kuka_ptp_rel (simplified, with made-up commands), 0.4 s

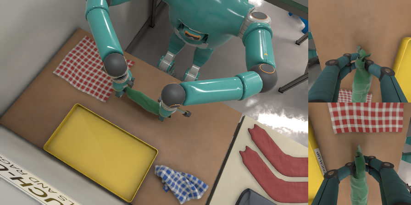R joints 135 52 -87 74 112 -96 -129, 583 -113 905, -9 1 -100, -100 0 9, 0, tips 0 -7 142, 12 8 144, -12 9 145. L joints 138 48 -90 71 -66 94 52, 584 81 906, -8 -1 -100, 100 -1 -8, 0, tips 0 6 142, 12 -8 145, -12 -7 144. Torso joints 311. Base. Camera 823 101 1669, -31 -10 -95, -49 87 7

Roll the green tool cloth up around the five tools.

; hold
